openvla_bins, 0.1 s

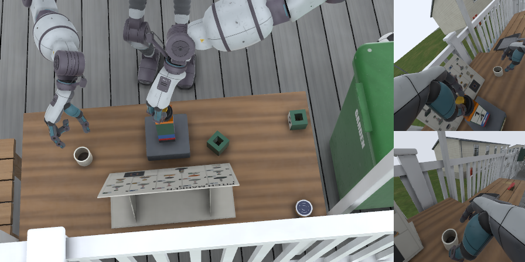R -417 17 1814, 35 74 57, -82 54 -20, 48, tips 22 11 154, 21 105 154, 9 54 93. L -105 -74 1652, 3 36 93, 41 -86 32, 19, tips 22 -38 153, 34 -77 154, 9 -78 154. Camera 1804, -1 -36 -93

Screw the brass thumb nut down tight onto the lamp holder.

128 128 128 128 128 128 104 128 128 128 128 128 128 128 128 128 128 128 128 128 137 151 9 128 128 128 128 128 128 128 128 128
